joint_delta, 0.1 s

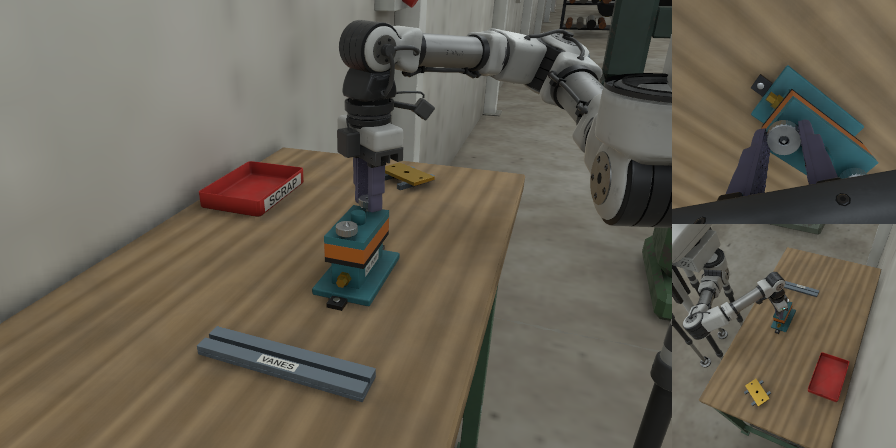R joints 74 99 -73 127 -73 98 5, 597 -59 991, 0 0 -100, -77 64 0, 29. Torso joints 610. Base. Camera 347 662 1316, 35 -83 -43, -92 -38 -2

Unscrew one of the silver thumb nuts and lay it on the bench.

R501500502500501501215472 B500500500
